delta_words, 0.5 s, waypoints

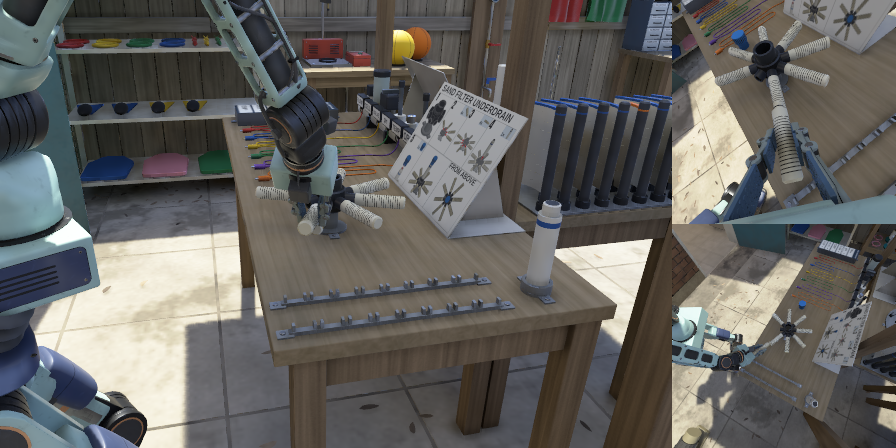R -38 400 910, 4 79 61, 98 7 -16, 26. Base. Camera 534, 1 42 91, 100 -2 0

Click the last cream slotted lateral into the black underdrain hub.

R left 66 down 3 away 100 tipnear 13 cw 32 tipright 5 close 26 B500500500
